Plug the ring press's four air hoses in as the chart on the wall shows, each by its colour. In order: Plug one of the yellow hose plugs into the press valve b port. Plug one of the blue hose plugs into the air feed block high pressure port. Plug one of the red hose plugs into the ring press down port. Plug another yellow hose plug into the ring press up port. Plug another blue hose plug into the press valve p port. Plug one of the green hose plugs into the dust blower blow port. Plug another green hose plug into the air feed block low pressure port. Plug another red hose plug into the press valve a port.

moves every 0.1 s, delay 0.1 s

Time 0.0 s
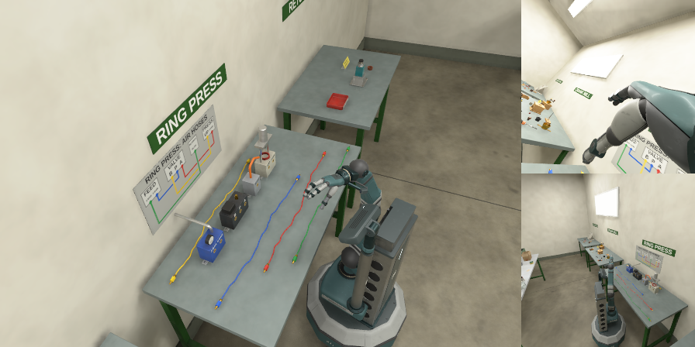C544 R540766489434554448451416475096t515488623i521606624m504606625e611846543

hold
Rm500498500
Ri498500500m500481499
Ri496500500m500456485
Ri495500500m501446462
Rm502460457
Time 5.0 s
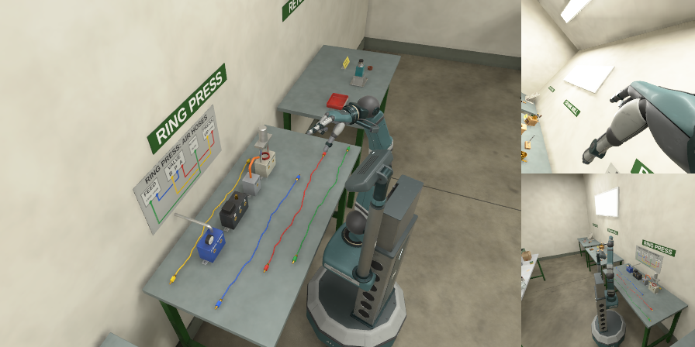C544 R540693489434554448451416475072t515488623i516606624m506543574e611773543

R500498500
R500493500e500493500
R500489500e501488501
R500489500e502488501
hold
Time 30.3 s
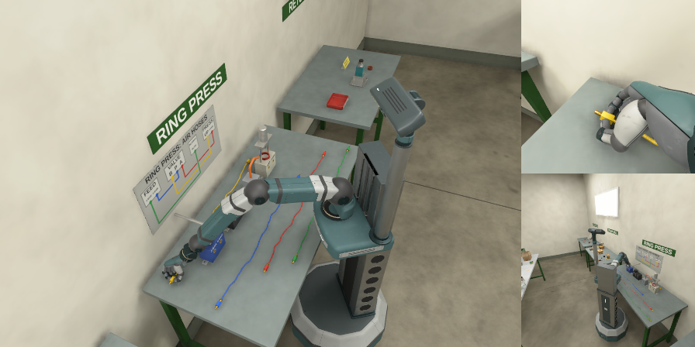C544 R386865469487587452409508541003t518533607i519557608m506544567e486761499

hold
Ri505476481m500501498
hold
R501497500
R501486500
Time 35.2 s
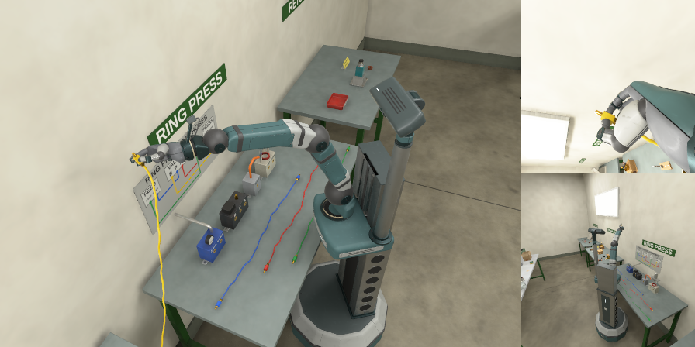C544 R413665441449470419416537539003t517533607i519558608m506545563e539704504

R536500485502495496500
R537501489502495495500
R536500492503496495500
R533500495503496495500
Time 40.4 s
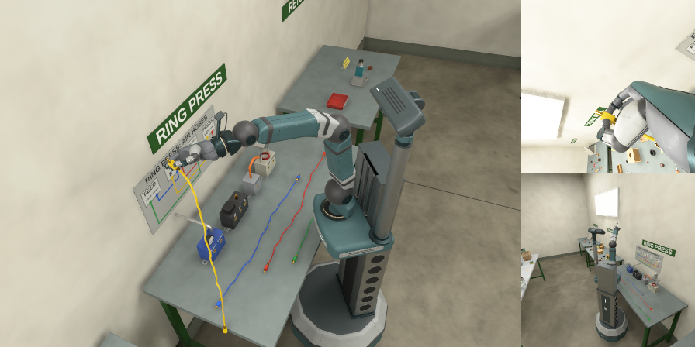C544 R436666436455479413417544533003t517533607i518558608m506545563e557699511

hold
hold
hold
hold
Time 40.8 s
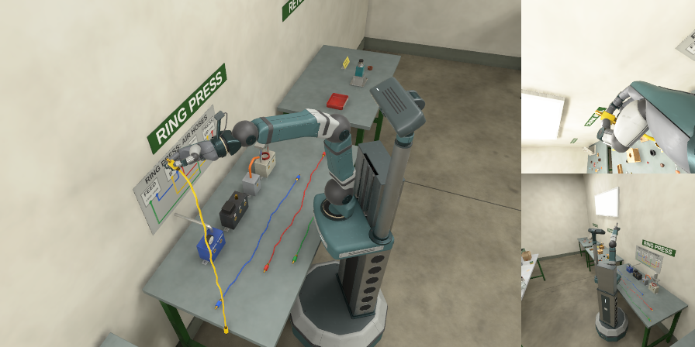C544 R436666436455479413417544533003t517533607i518558608m506545563e557699511

hold
hold
hold
hold
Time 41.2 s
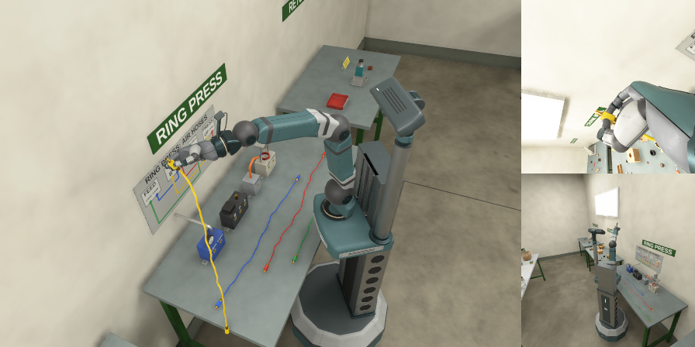C544 R436666436455479413417544533003t517533607i518558608m506545563e557699511

hold
hold
hold
hold
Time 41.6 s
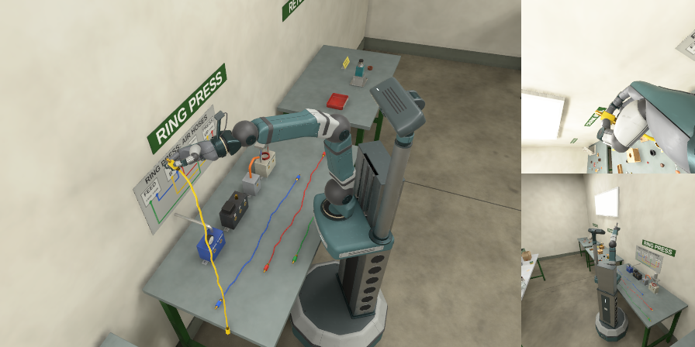C544 R436666436455479413417544533003t517533607i518558608m506545563e557699511

hold
hold
hold
hold
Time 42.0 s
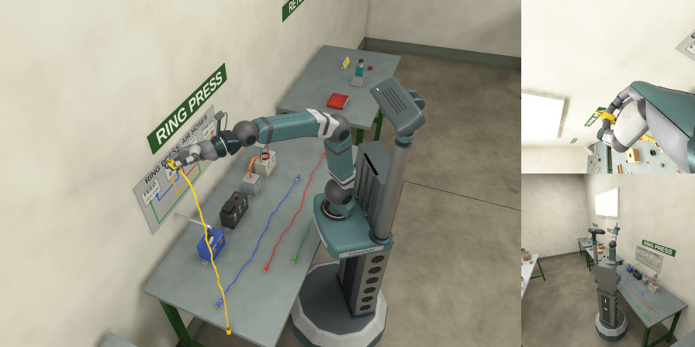C544 R436666436455479413417544533003t517533607i518558608m506545563e557699511

hold
hold
hold
hold
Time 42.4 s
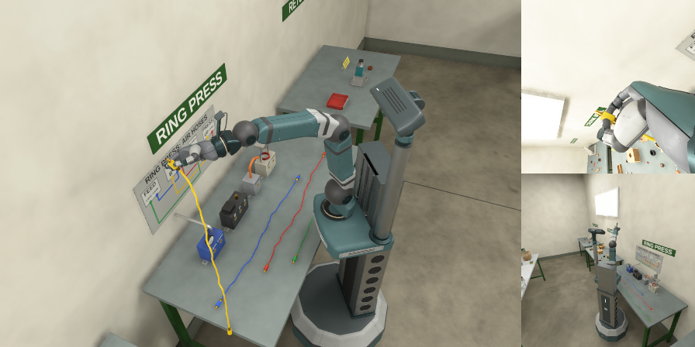C544 R436666436455479413417544533003t517533607i518558608m506545563e557699511

hold
hold
hold
hold
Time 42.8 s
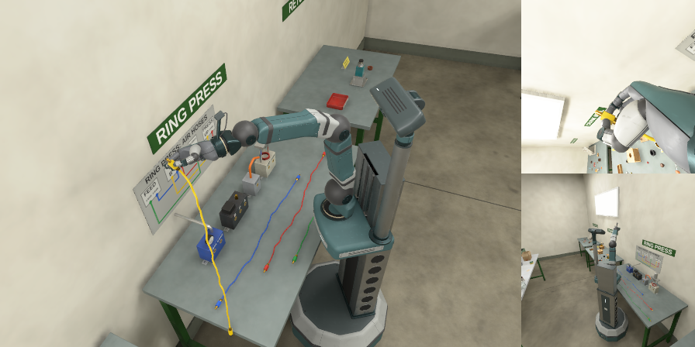C544 R436666436455479413417544533003t517533607i518558608m506545563e557699511

hold
hold
hold
hold
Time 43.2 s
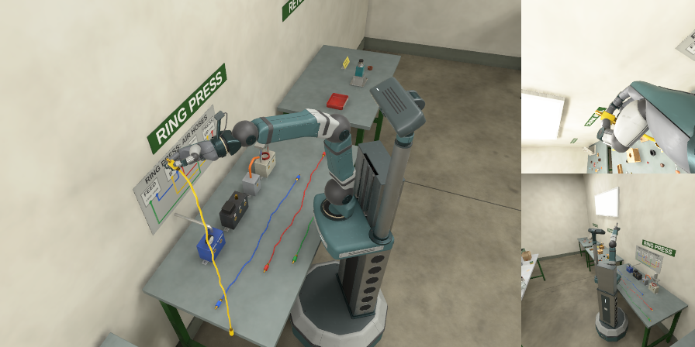C544 R436666436455479413417544533003t517533607i518558608m506545563e557699511

hold
hold
hold
hold
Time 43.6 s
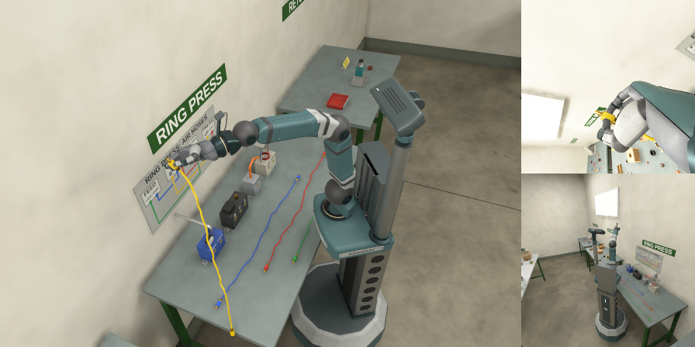C544 R436666436455479413417544533003t517533607i518558608m506545563e557699511

hold
hold
hold
hold
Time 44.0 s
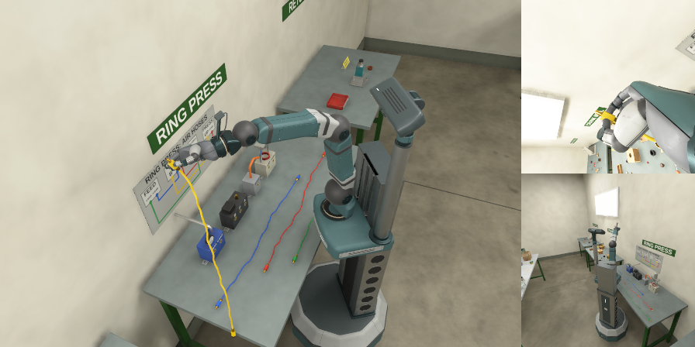C544 R436666436455479413417544533003t517533607i518558608m506545563e557699511

hold
hold
hold
hold
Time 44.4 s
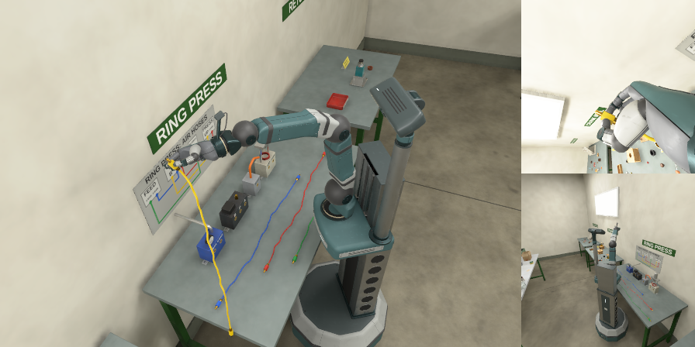C544 R436666436454479413417544533003t517533607i518558608m506545563e557699511

hold
hold
hold
hold
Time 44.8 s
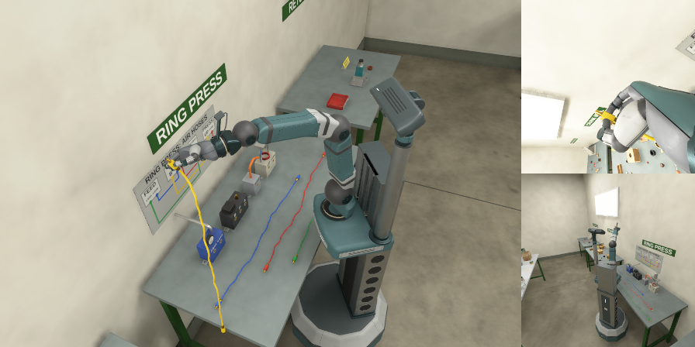C544 R436666436455479413417544533003t517533607i518558608m506545563e557699511

hold
hold
hold
hold
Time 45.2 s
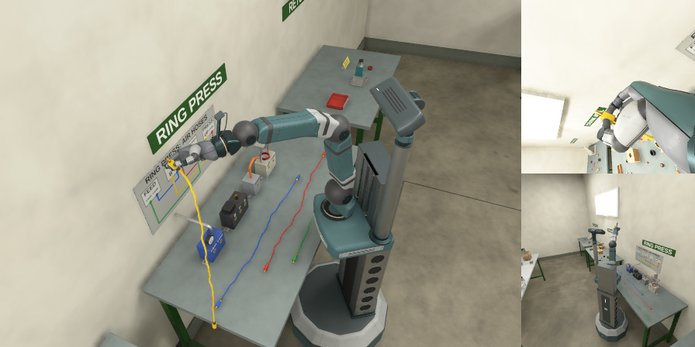C544 R436666436455479413417544533003t517533607i518558608m506545563e557699511

hold
hold
hold
hold
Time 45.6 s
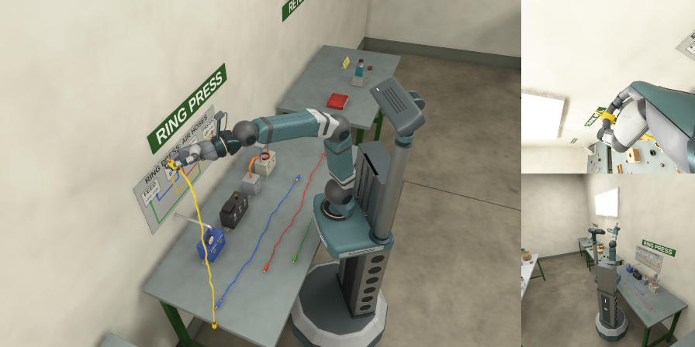C544 R436666436455479413417544533003t517533607i518558608m506545563e557699511

hold
hold
hold
hold
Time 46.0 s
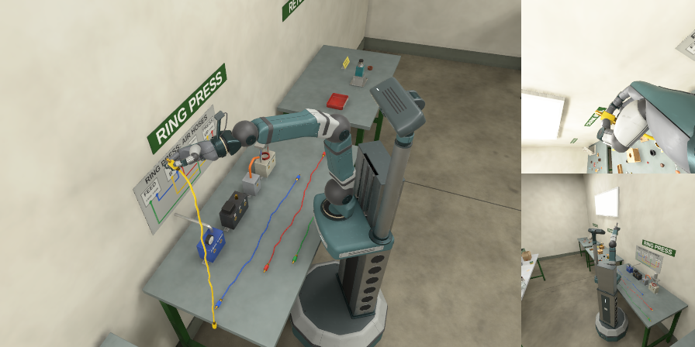C544 R436666436455479413417544533003t517533607i518558608m506545563e557699511

hold
R496496492500499500500
R492493483499498501500
R489491478499497502500
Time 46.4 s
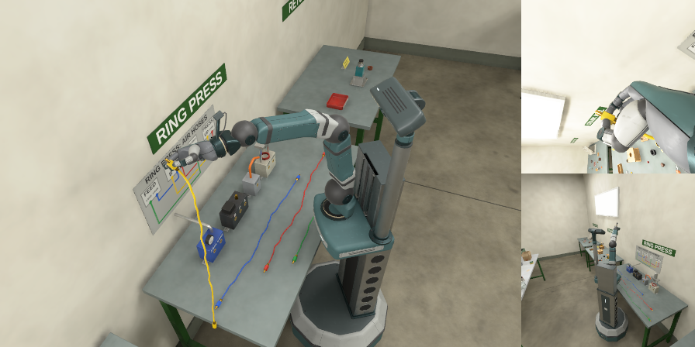C544 R435664434455479413416544532003t517533607i518558608m506545563e556699510

R489491478499497503500
R489490479498498503500
R490490479498498503500
R491487482499498502500
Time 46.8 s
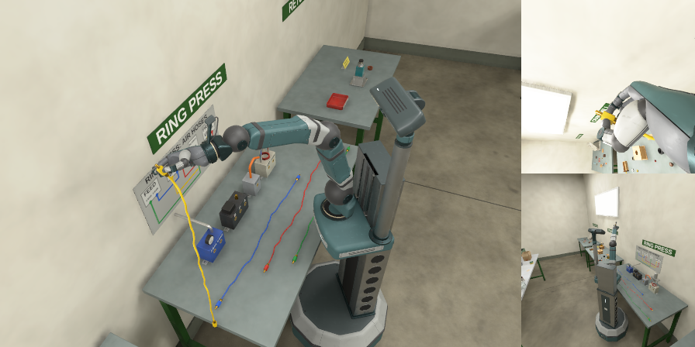C544 R431661425459475412414541528003t517533607i518558608m506545563e547701505

R494484488
R497481494499499501500
R499480496
R499481497
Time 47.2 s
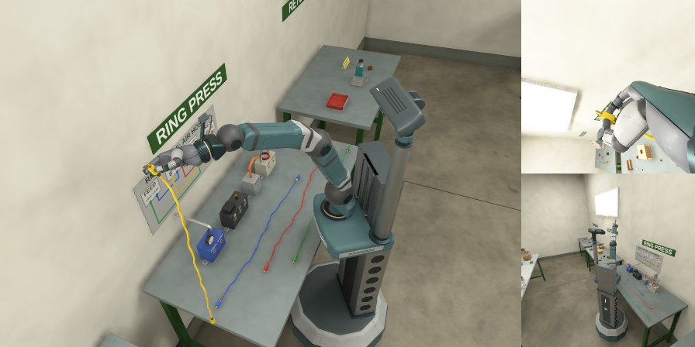C544 R429654420461474412412540527003t517533607i518558608m506545563e540704499

R499484498
R500491501500500500500
R501496503
R503499506500501499500
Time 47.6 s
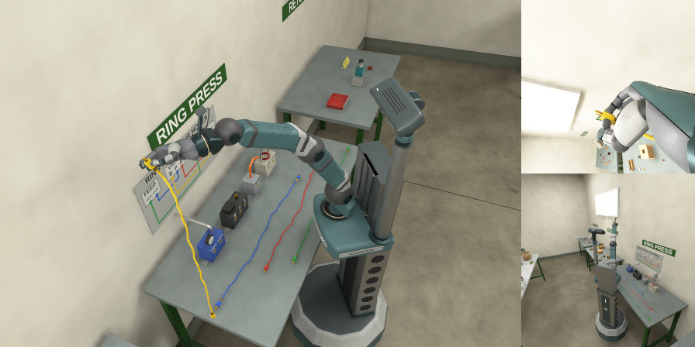C544 R428649419461474411412540527003t517533607i518558608m506545563e534707496

R504500509501501498500
R505500513501501498500
R505500516502502498500
R506500519502502497500
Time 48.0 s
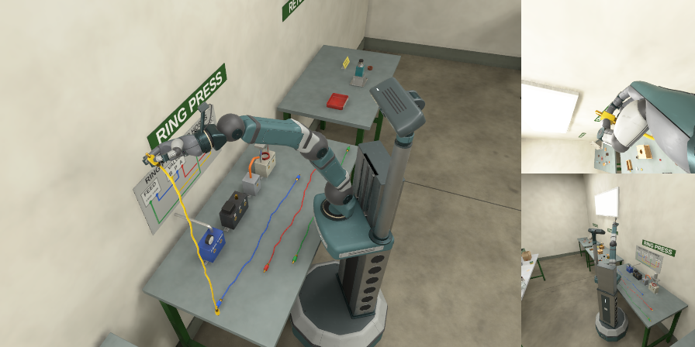C544 R430649423459476412414542528003t517533607i518558608m506545563e537706498

R507501522502503496500
R509500525502503496500i506474479
R511500528503504495500
R511501531503504495500
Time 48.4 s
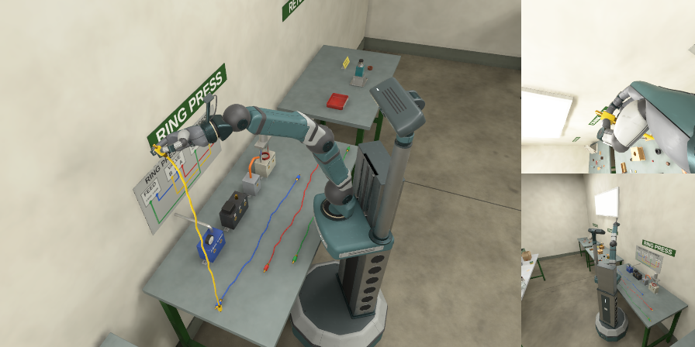C544 R433649433455481413417545533003t517533607i519558608m506545563e542703502

R511501534503505494500
R512501538503506494500
R514501541503506493500
R515501544503507493500
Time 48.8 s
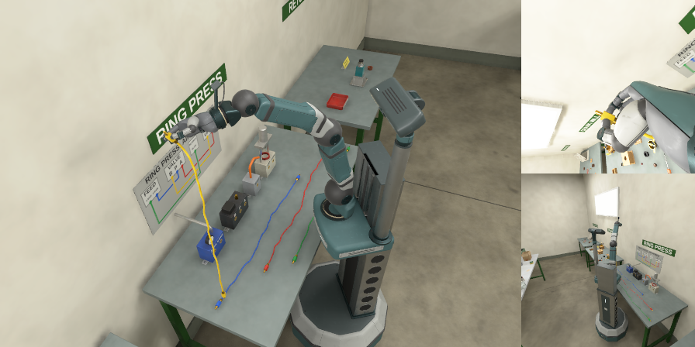C544 R437650447447488416423550541003t517533607i519558608m506545563e549700508

R516501547503508492500
R516502549503509492500
R517502551503509492500
R518502552503510492500
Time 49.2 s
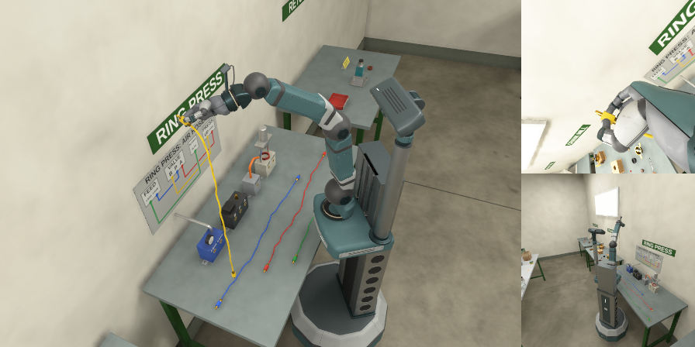C544 R443651467438498422434555551003t517533607i519558608m506545563e558699513

R518502553502511491500
R517502554502512492500
R517501554501512492500
R517502553501513493500
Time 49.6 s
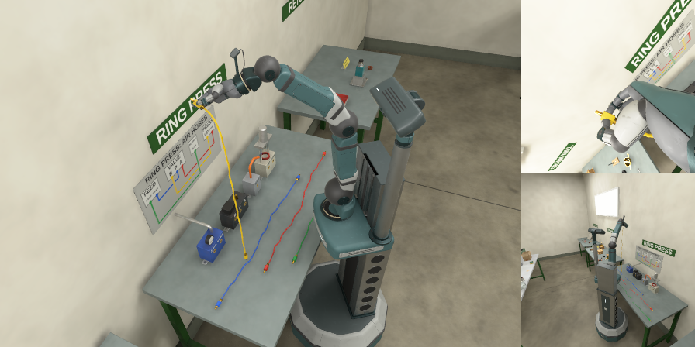C544 R449652489427507432449560562003t517533607i519558608m506545563e564698516

R518502553501513494500
R518502553501514494500
R519501553500514494500
R519501553500515495500
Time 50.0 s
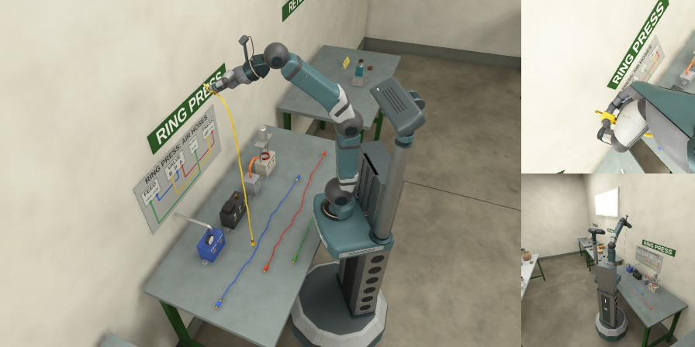C544 R456653510417515447466563570003t517533607i519558608m506545563e568698517

R520501553500515495500
R521501553500515496500
R521501553500516496500
R522501553499516497500
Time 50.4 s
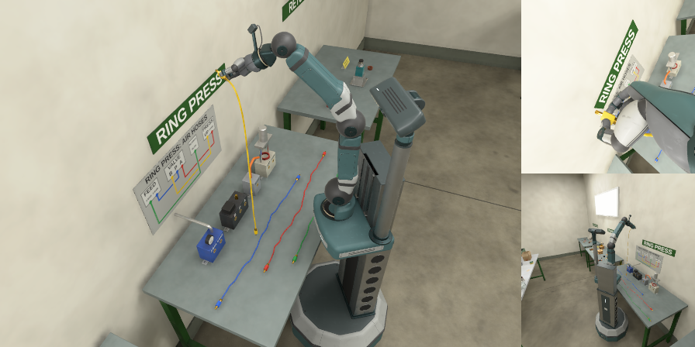C544 R463654532409520464485565575003t517533607i519558608m506545563e570698516

R523501552499516498500
R523500552500516499500
R524500552500516499500
R525500552500517499500
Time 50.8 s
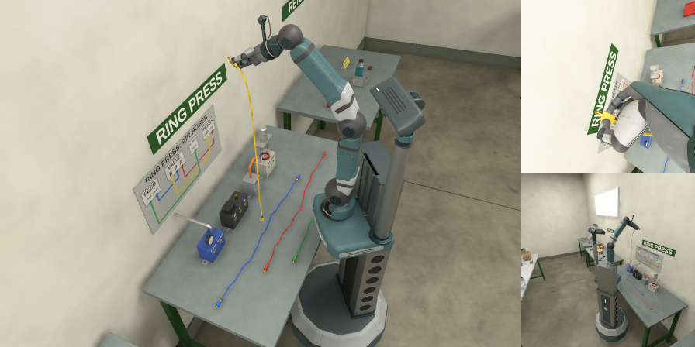C544 R471655553404522485503566575003t517533607i519558608m506545563e571698515

R525500552500517500500
R526500551501516501500
R527499551502516501500
R527499551502516501500
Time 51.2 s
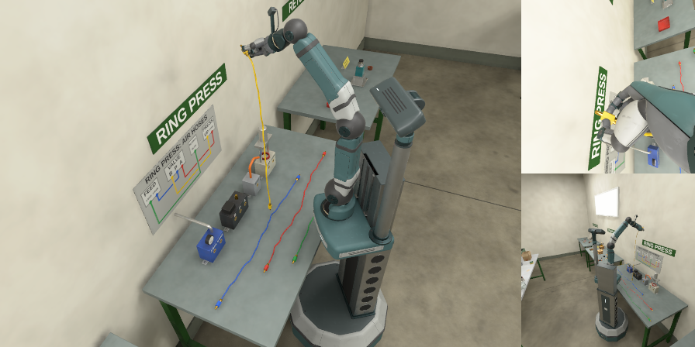C544 R480655573403522507519566573003t517533607i519558608m506545563e570698514

R527499551502516502500
R527499551503515502500
R529499550503515503500
R529499550504514503500
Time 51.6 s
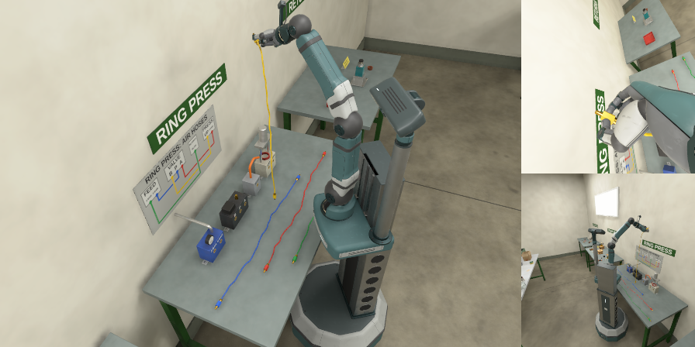C544 R490654594406519527532564570003t517533607i519558608m506545563e568698515

R529498550505514503500
R529498551506513503500
R529498551507513504500
R529498550508512504500
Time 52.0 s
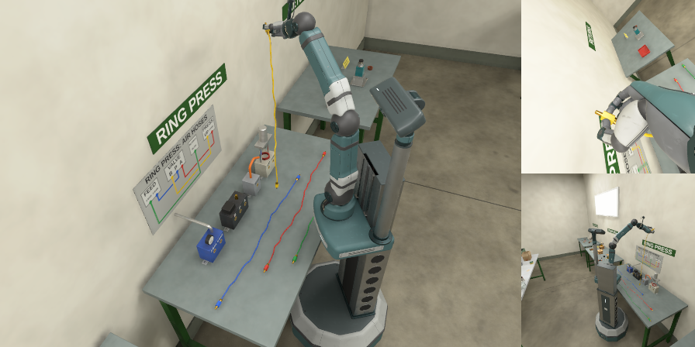C544 R501653614411512545542561567003t517533607i519558608m506545563e566698518

R529498549508511504500
R529499550508511504500
R530499550509510504500
R530499550510510503500
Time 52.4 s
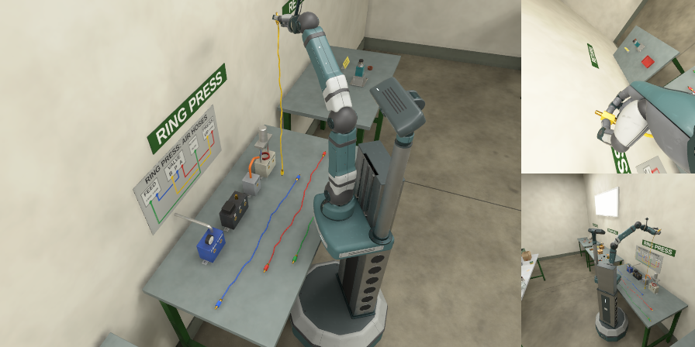C544 R511652635419502558549557566003t517533607i519558608m506545563e564698522

R530499549511509503500
R530500548511509503500
R529501547511508503500
R527501544511507503500
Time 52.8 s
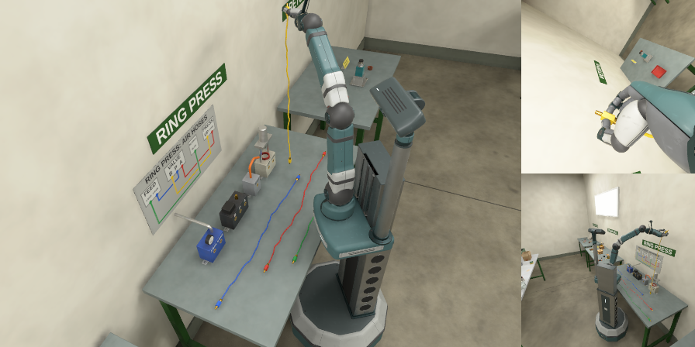C544 R523652655427489567554550568003t517533607i519558608m506545563e563699529

R526501541511506503500
R524501537510506502500
R523501534510505502500
R520501531509504502500
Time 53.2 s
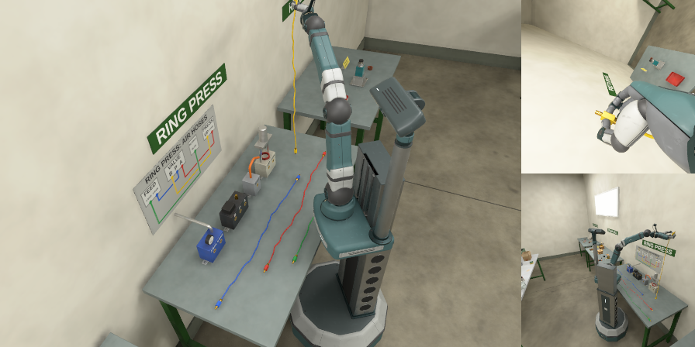C544 R532652671433477570559542569003t517533607i519558608m506545563e562701539

R519502528508504501500
R517504525507504501500
R516506523506503501500
R513509520505503501500
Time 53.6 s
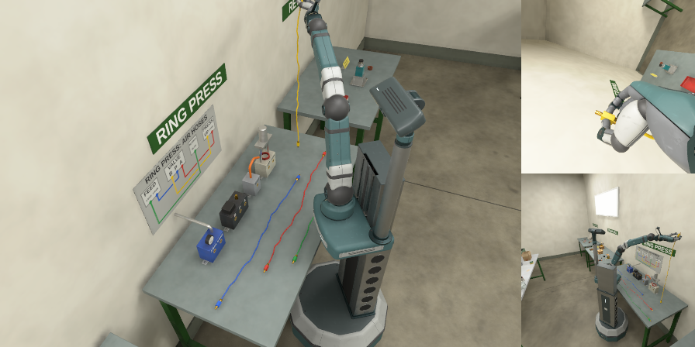C544 R538652683437468571561535571003t517533607i519558608m506545563e562704547

R512510517504502501500
R510511514503502500500
R508511511502501500500
R506512509501501500500
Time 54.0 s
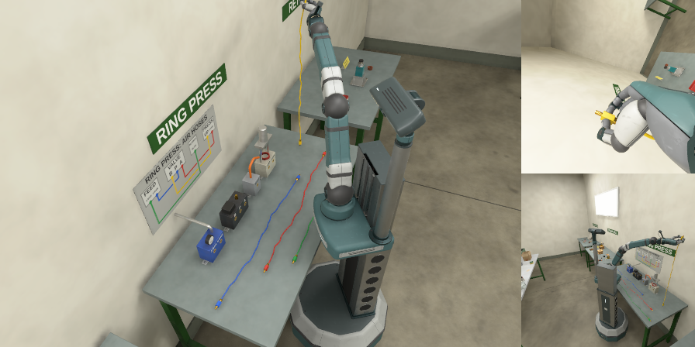C544 R542657690439464571563532570003t517533607i519558608m506545563e562706552

R504512506
R502507503
R501503501
Rt502519486i506475480
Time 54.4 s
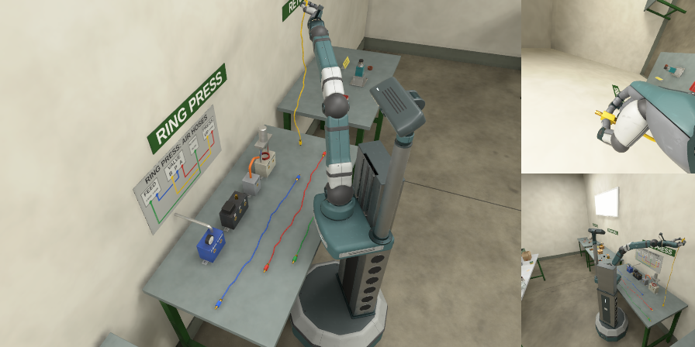C544 R544660692440463571564532570003t517533607i519558608m506545563e563706553

Rt501515489i505478483m500500498
Rt500511492i504481487
Rt500507494i503485490m500501498
Rt500505495i503486491m500501500
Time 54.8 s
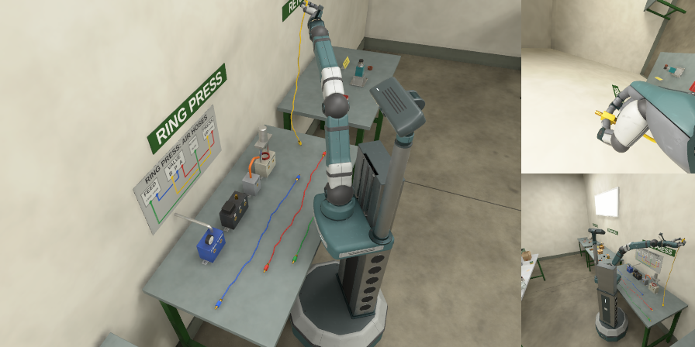C544 R544661692440463571564532570003t517533607i519558608m506545561e563706553

Rt500506495m500500501
hold
hold
hold
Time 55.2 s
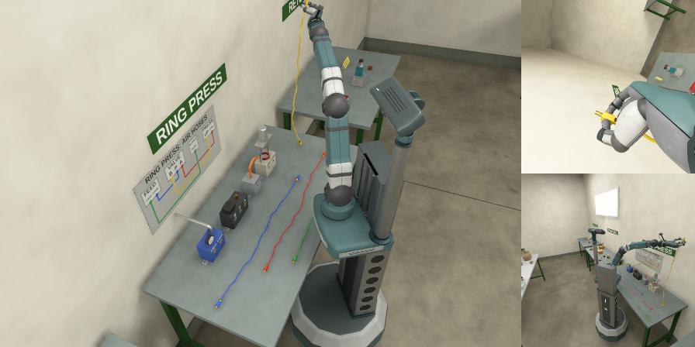C544 R544660692440463571564532570004t517532607i518557608m506545562e563706553

hold
hold
hold
hold
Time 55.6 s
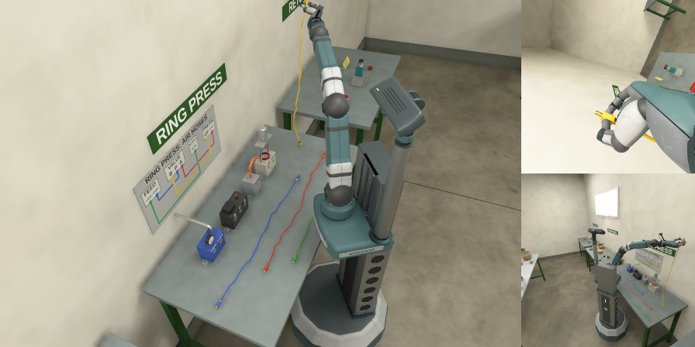C544 R544660692440463571564532570004t517532607i518557608m506545562e563706553

hold
hold
hold
hold
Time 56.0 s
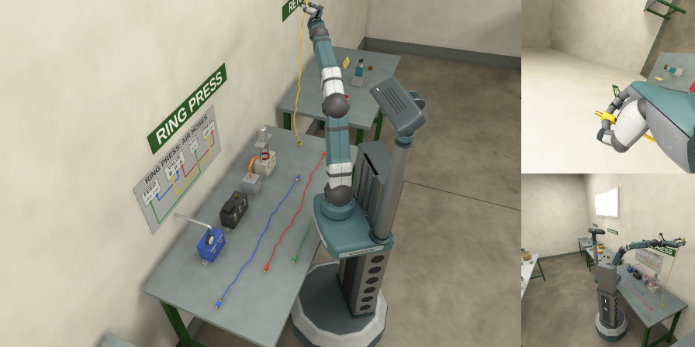C544 R544660692440463571564532570004t517532607i518557608m506545562e563706553

hold
hold
hold
R494503488498499500500
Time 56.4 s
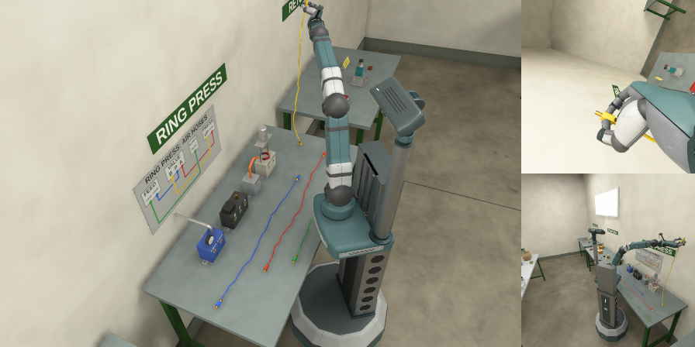C544 R544660692440463571564532570004t517532607i518557608m506545562e563706553

R487506476497498500500
R481508465495496500500t500508494i503485491m500500501
R478509462494496499500t501511492i504483488
R477508461492495499500t501514490i504481486
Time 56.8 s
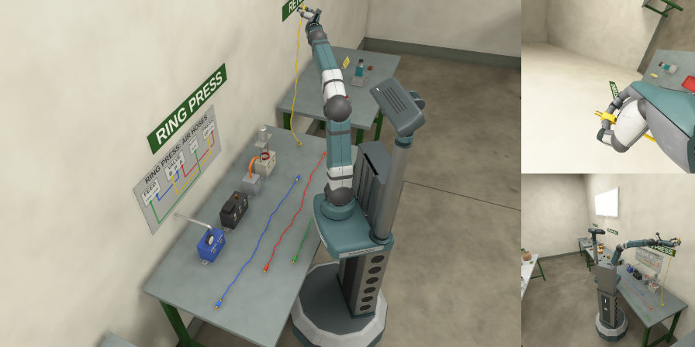C544 R539663682437467571561535571004t517532607i519557608m506545562e563702544

R476506460492495499500t502516489i505479484
R474503460491494498500t502519487i505477482
R473503461490494498500t503521486i506475480
R472505463489493498500
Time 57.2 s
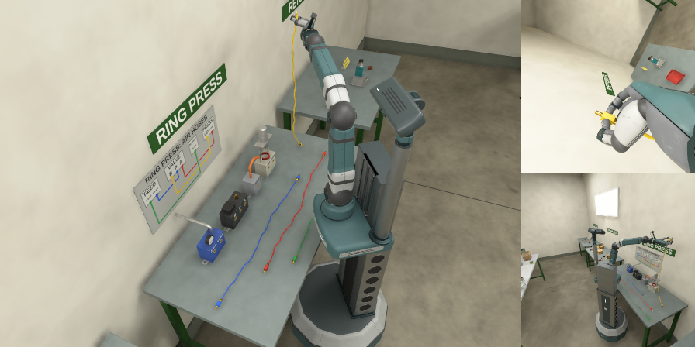C544 R530666665432476569557542571003t517533606i519557608m506545563e564699528

R471508463489493497500
R470513464488492496500t502521485
R469519467488492496500
R469527471487492496500
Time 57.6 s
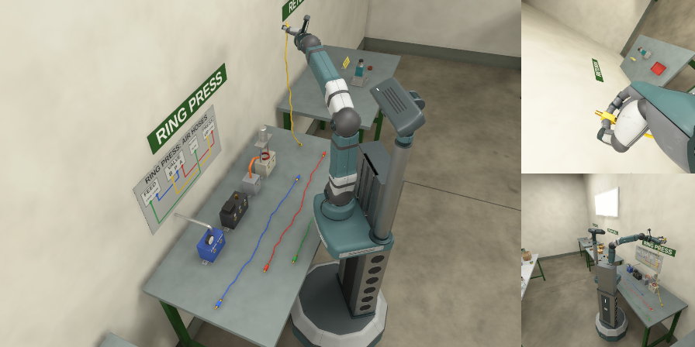C544 R519671650424490565552550569003t517533607i519557608m506545563e566698518

R469533473486492496500
R469536473486492495500
R469537472485492494500
R470537471485491493500
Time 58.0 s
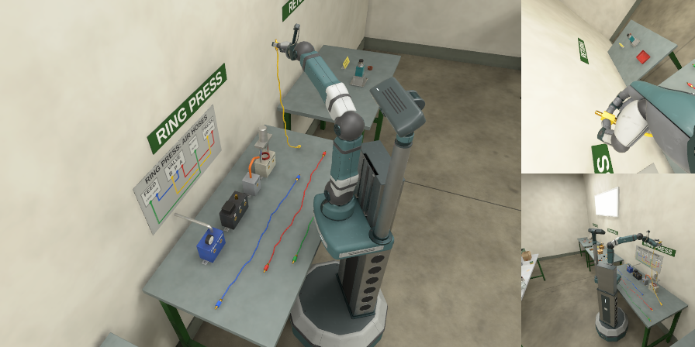C544 R507685638418507556548560564003t516534607i519558608m506545563e568698512

R472537471485491493500
R473537470485492492500
R474537469485491492500
R475537468486491492500
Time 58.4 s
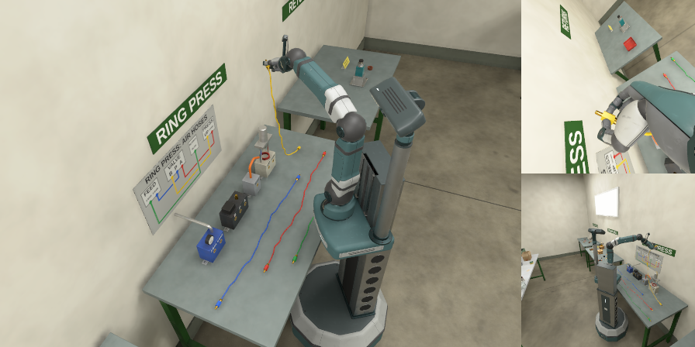C544 R496702625414526543548567556003t516534607i518558608m506545563e570698511

R477538468486491492500
R478539468487492492500
R478540469488491492500
R478541468490491492500
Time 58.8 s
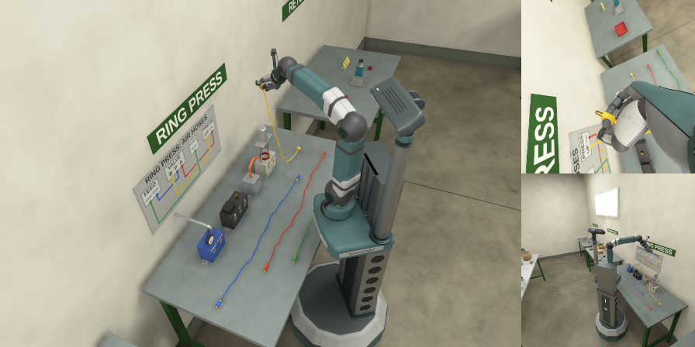C544 R488718611414543527550571550003t516534607i518558608m506545563e571698511

R479541468491491493500
R480541468492491493500
R480541468492491493500
R480541468493491494500
